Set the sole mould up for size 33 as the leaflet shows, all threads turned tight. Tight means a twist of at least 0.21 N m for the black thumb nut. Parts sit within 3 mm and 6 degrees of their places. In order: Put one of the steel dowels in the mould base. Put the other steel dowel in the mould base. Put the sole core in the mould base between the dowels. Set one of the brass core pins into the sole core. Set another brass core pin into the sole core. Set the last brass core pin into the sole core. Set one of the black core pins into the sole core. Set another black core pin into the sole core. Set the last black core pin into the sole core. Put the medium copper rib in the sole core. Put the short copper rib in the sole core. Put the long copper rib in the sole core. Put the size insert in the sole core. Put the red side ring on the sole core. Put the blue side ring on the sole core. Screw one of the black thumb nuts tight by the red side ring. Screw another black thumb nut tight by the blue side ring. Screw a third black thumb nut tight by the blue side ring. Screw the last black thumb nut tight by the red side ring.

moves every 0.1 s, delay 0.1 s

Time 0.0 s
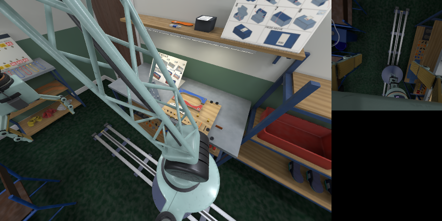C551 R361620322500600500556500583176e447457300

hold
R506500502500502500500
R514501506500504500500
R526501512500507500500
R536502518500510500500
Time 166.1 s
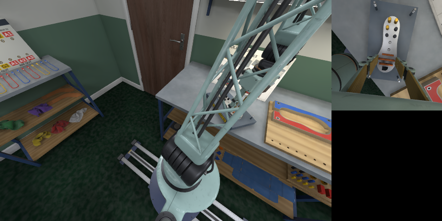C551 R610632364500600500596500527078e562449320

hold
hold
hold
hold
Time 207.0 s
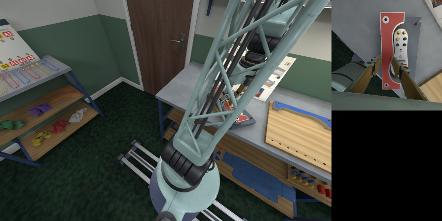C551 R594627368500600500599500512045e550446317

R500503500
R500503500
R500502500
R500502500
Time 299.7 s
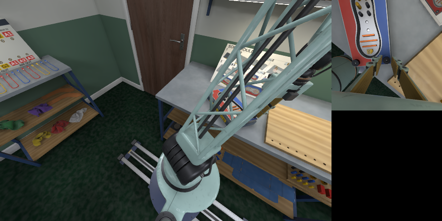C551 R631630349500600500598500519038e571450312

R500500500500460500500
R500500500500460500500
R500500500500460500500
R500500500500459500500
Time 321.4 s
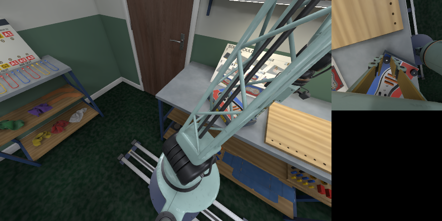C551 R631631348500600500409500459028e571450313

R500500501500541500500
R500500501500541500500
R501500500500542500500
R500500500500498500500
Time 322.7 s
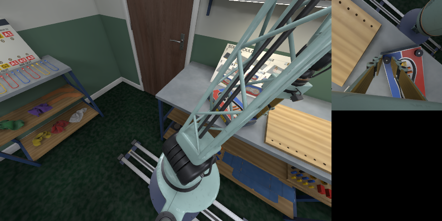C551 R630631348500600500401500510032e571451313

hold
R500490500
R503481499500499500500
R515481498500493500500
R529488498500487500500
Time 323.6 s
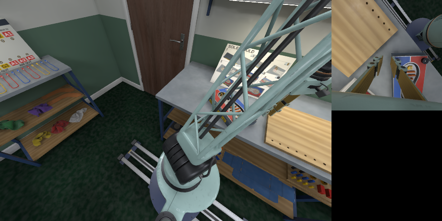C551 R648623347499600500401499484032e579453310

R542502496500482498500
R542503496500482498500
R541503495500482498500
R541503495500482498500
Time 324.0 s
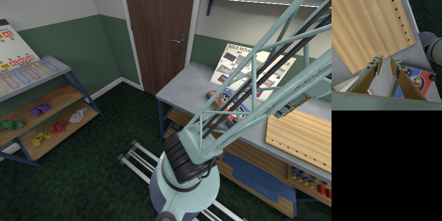C551 R666624345498600501410499457032e591458311

R541502496499482498500
R542503496499482498500
R541503496500482498500
R542503495500482498500
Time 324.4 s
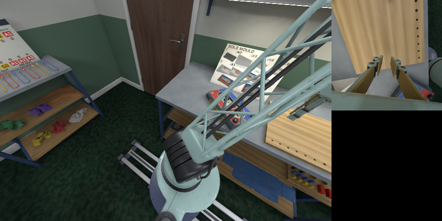C551 R684625343498600500425499434032e603465312

R541502496500482498500
R541503496500482498500
R541502495500482498500
R541502496500483498500
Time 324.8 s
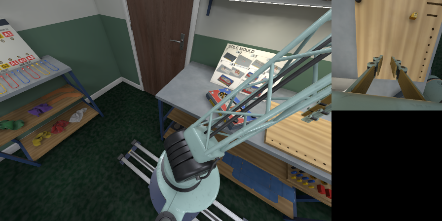C551 R702626341498600500446499416032e615473312

R541503496500483498500
R541503496500482498500
R542503496501482498500
R541503496501482498500
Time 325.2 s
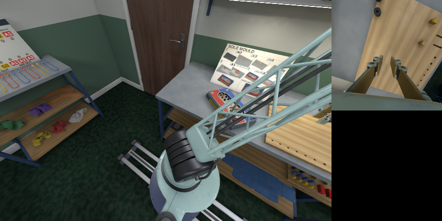C551 R720627340499600500471499404032e626482312

R541503496500482498500
R541503496500483498500
R541503496500483498500
R541503496500482498500
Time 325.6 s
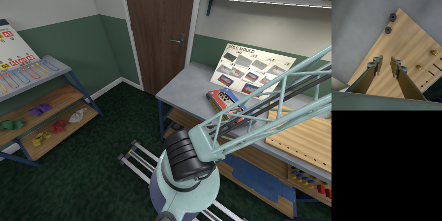C551 R738628338498600500498500400032e638494311

R541503497500482498500
R542503496500482498500
R542503495501483498500
R542503496501483498500
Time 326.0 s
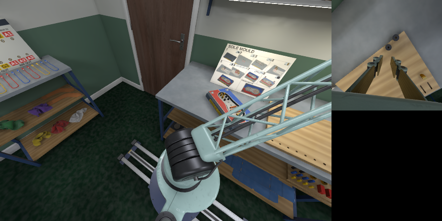C551 R757629336499600500526500403032e650509311

R540503496500483498500
R536504497500484498500
R527506498500488498500
R517509499500493498500
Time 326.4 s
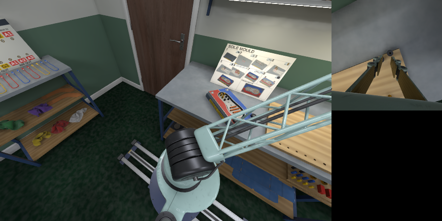C551 R773630335499600500549501413032e661526311

R508506500
hold
hold
hold
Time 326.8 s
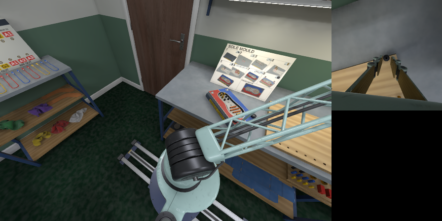C551 R776632334500600500553500415032e662528311

R500500500500500500509
hold
hold
hold
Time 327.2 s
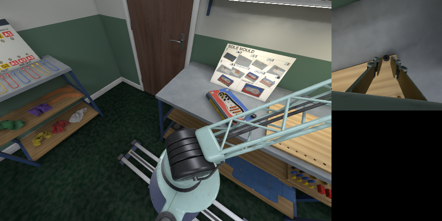C551 R776632334500600500553500415041e662528311

hold
hold
R499508501
R498516501
R499520501
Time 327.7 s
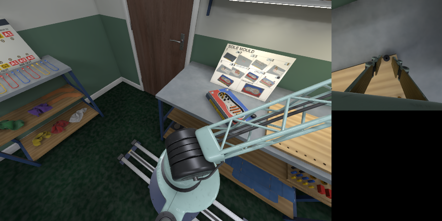C551 R775636335500600500553500415041e662529311

R500515500
R500509500
hold
hold
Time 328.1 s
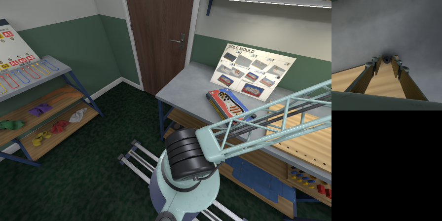C551 R775640335500600500553500415041e663530311

R500500500500500500460
hold
hold
hold
hold
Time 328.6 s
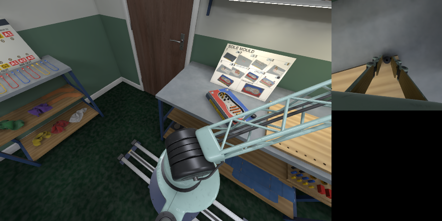C551 R775640335500600500553500415026e663530311

hold
hold
hold
R500490500
R497480502500499500500
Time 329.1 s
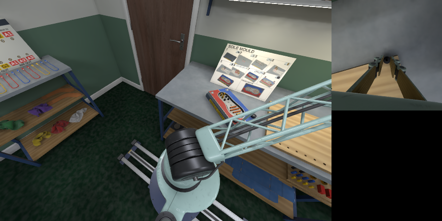C551 R775639335500600500553500415026e662529311

R483477508500494500500
R469482515500488500500
R459487519500484500500
R455492521500483501500
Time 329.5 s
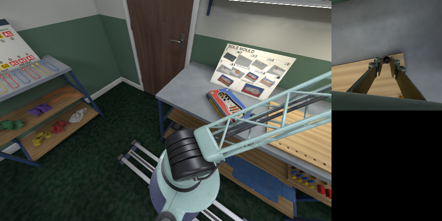C551 R764631340501600500565500424026e653513313

R454496522499482502500
R454497522499482502500
R454497522500482502500
R454496522500482502500
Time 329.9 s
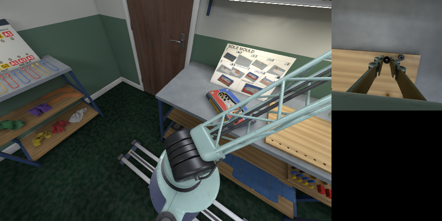C551 R743630350501600500584499445026e639497318

R454496522500482502500
R454497522500482502500
R455497522500482502500
R454496522500482502500
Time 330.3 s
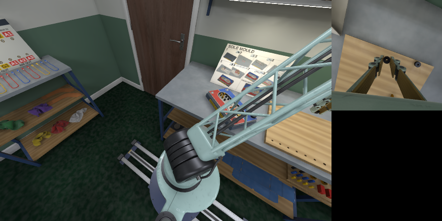C551 R723628359502600500596498470026e626485322

R455496522500483502500
R454496522500483502500
R454497522500482502500
R454496522500482502500
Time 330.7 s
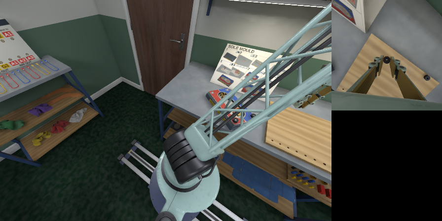C551 R703627369502600499600498497026e613476326

R455497522500482502500
R455497522500482502500
R455497522500482502500
R454497522500482502500
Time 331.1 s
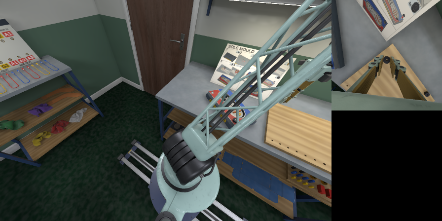C551 R683626378502600499597498525026e601469330

R454497522501482502500
R454496523501483502500
R455496522500483502500
R455497522500482502500
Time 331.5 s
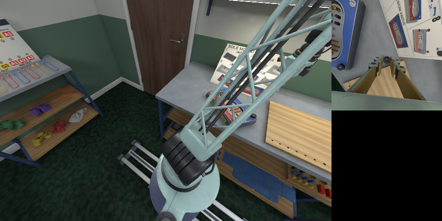C551 R662624387502600499587499550026e589464333

R455497523500482502500
R454497523501482502500
R454497523501482502500
R454497522501482502500
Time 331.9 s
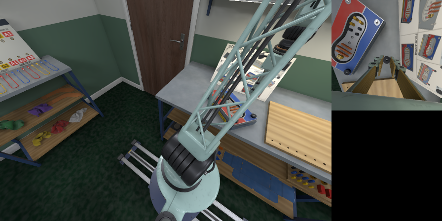C551 R642623397502600499569499572026e577460337

R455497523500483502500
R455496523500483502500
R456497522500483503500
R460499520501484502500
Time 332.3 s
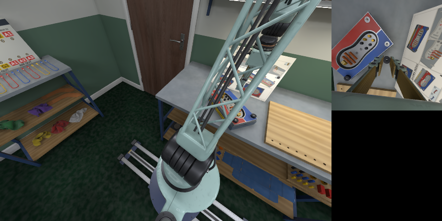C551 R622622406502600499548500588026e566457340

R472505515501489502500
R485510508501494502500
R496509504
hold
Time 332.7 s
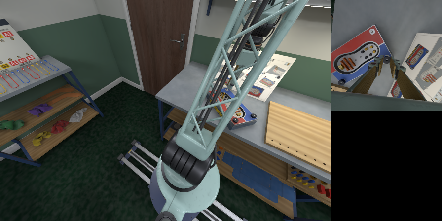C551 R614625410501600499537500593026e564457342

hold
hold
hold
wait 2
R500501500
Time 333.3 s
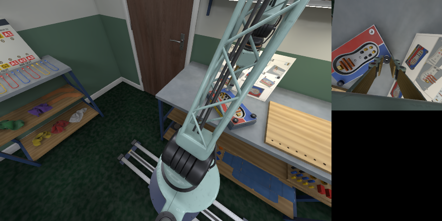C551 R614625410500600500538500593026e564457342

R500503500
R500505500
R500505500
R500505500
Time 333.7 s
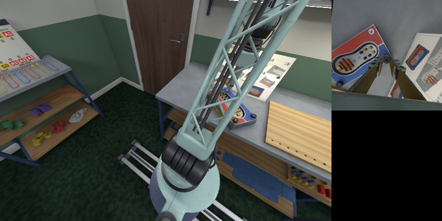C551 R614627410500600500538500593026e565458343

R500505500
R500506500
R500505500
R500505500
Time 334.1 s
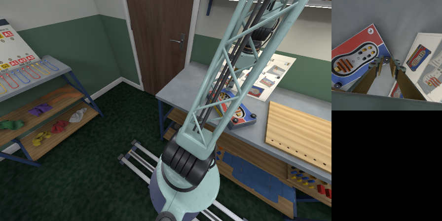C551 R614629410500600500538500593026e566459344

R500500500
hold
hold
hold
hold
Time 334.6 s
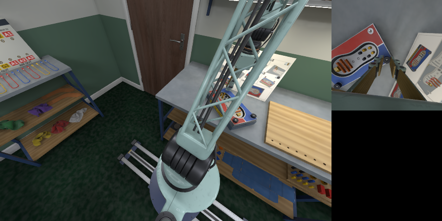C551 R614629410500600500538500593026e566459345

hold
R500500500500506500500
R500500500500512500500
R500500500500518500500
R500500500500524500500
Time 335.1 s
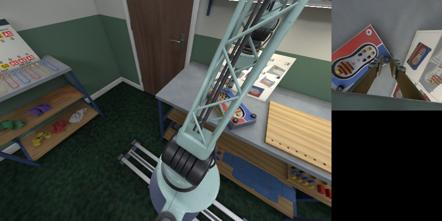C551 R614629410500600500549500587026e566459345

R500500500500532500500
R500500500500538500500
R500500500500540500500
R500500500500540500500
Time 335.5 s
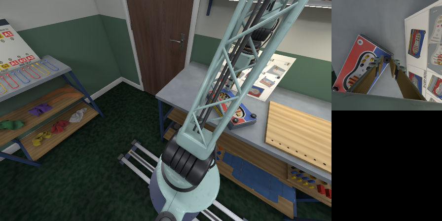C551 R614629410500600500586500552026e566459345

R500500500500540500500
R500500500500541500500
R500500500500541500500
R500500500500541500500
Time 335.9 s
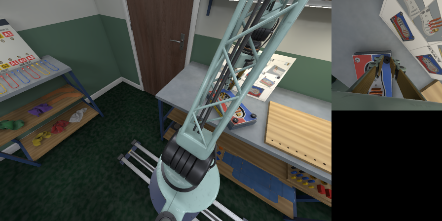C551 R614629410500600500600500492026e566459345

R500500500500541500500
R500500500500541500500
R500500500500540500500
R500500500500540500500
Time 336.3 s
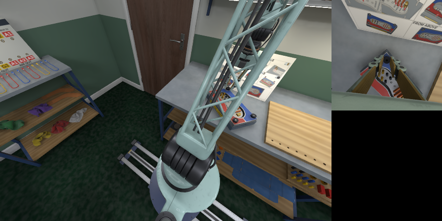C551 R614629410500600500576500435026e566459345

R500501500500541500500
R500501500500541500500
R500501500500541500500
R500501500500541500500
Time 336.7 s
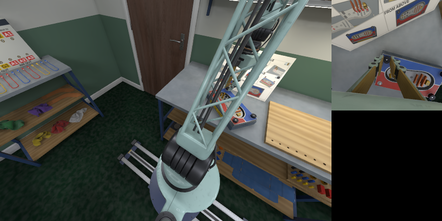C551 R613629410500600500523500403026e566459344

R500501500500540500500
R500501500500540500500
R500501500500541500500
R500501500500541500500
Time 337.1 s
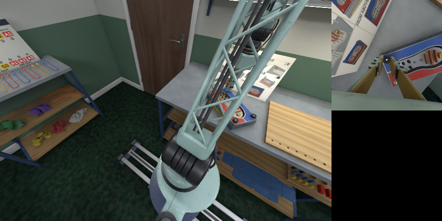C551 R613629410500600500462500407026e566459344

R500501500500541500500
R500501500500541500500
R500501500500540500500
R500501500500540500500
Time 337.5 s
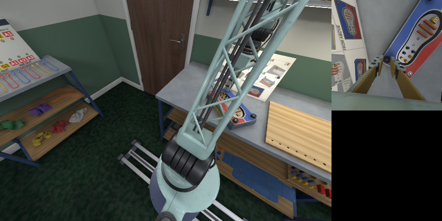C551 R613629410500600500415500448026e566459344

R500501500500541500500
R500501500500541500500
R500501500500540500500
R500501500500538500500
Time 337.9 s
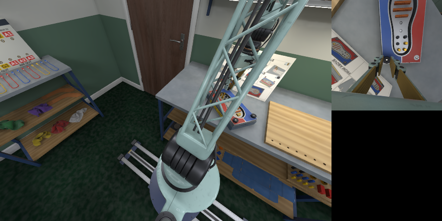C551 R614629410500600500400500507026e566459345

R500501500500524500500
hold
hold
hold
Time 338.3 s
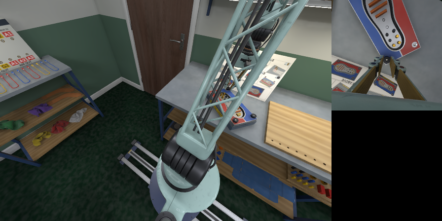C551 R614629410500600500407500535026e566459345

R500501500500499500512
R500501500500496500500
R500501500500488500500
R500501500500480500500
R500500500500471500500
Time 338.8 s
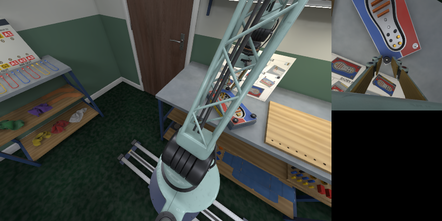C551 R614629410500600500403500524038e566459345

R500500500500463500500
R500500500500460500500
R500500500500460500500
R500500500500459500500
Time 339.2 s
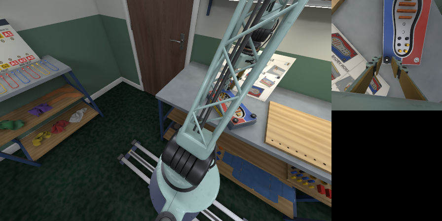C551 R614630410500600500408500462038e566459345

R500499500500459500500
R500500500500460500500
R500500499500460500500
R500500500500460500500
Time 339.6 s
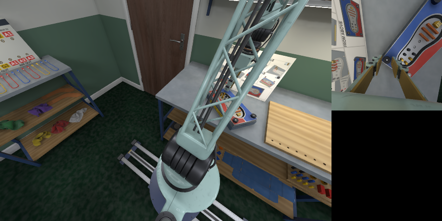C551 R614629410500600500441500419038e566459345

R500500500500460500500
R500500500500460500500
R500500500500460500500
R500500500500459500500
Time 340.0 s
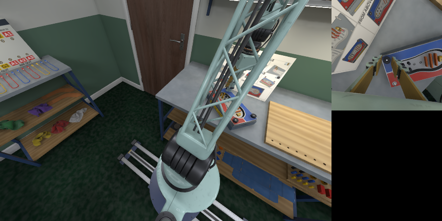C551 R614629410500600500499500400038e566459345

R500500500500459499500
R500500500500460499500
R500500500500460500500
R500501500500460500500
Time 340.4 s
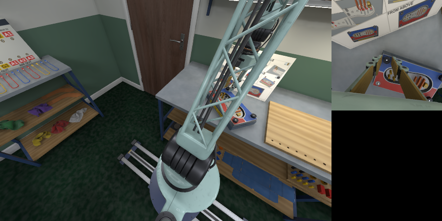C551 R614629410500600500564500423038e566459345

R500500500500460500500
R500499500500460500500
R500500500499460500500
R500500500500459500500
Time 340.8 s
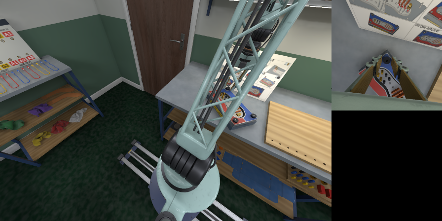C551 R614629410500600500594500466038e566459345

R500500500500459500500
R500500499500460500500
R500500500500460500500
R500500500500460500500
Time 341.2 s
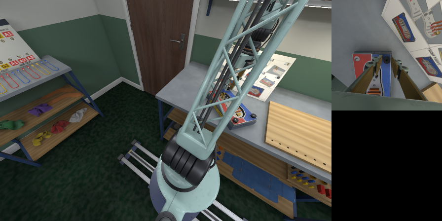C551 R614629410500600500596500528038e566459345

R500500500500460500500
R500500500500460500500
R500500500500460500500
R500500500500460500500
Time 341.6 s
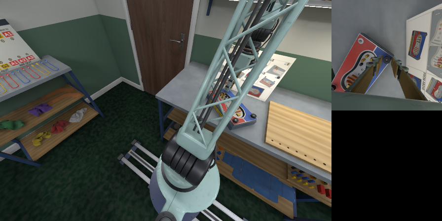C551 R614629410500600500562500579038e566459345

R500500500500460500500
R500500500500459500500
R500500500500459500500
R500500500500460500500
